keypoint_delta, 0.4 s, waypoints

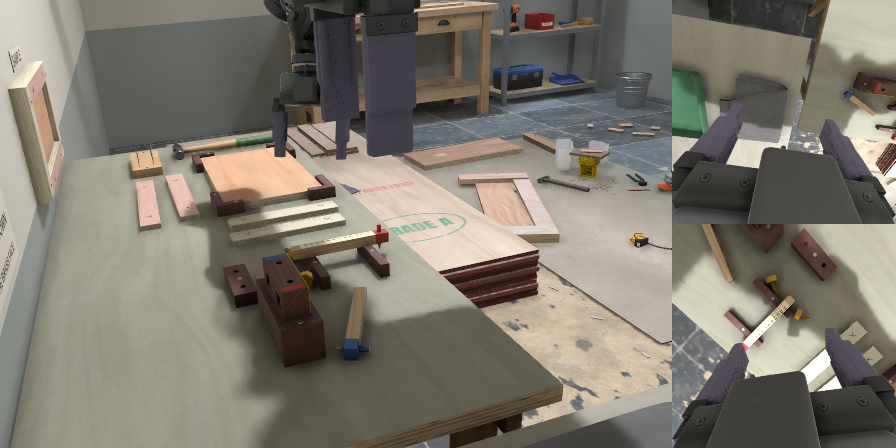R -59 291 1014, -9 96 -27, -96 -2 27, 94. L 12 105 440, 0 100 0, -29 0 96, 94. Base. Camera 482, -2 38 92, 100 6 0

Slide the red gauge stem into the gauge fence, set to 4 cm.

R504500507505499502504503501 L496576555516489524423504516 B500500500
